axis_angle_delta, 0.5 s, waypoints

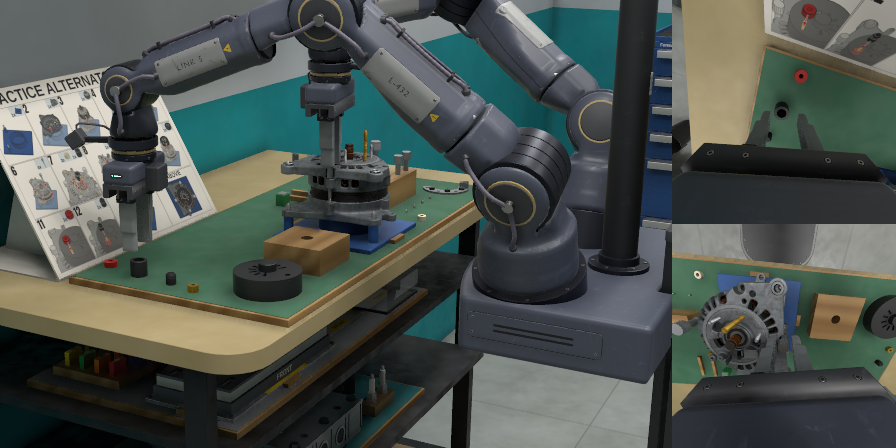R 418 74 154, 0 -1 -100, -18 98 -1, 22. L 590 348 67, 0 0 -100, 20 -98 0, 38. Base. Camera -387 1596 547, 44 -85 -28, -89 -46 1

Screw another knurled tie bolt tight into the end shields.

right position: -0.1 0.1 -0.1; rotation: -0.01 0.01 1.00 4.5; gripper: 0.0
left position: 0.0 0.0 0.0
base: 0.0 0.0 0.0
